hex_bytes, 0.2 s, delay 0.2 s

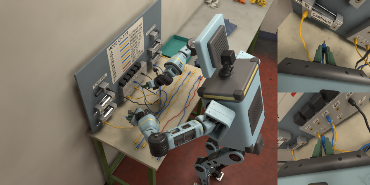R -30 1304 1306, -69 64 34, 64 34 69, 12. L -142 1389 1096, -61 64 48, 45 -22 86, 12. Base. Camera 1489, -4 72 69, 100 6 0

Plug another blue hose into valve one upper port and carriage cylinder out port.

80B7559AE8AD7D67A8FFE8A886B9577CE7FC81BFF6800800800
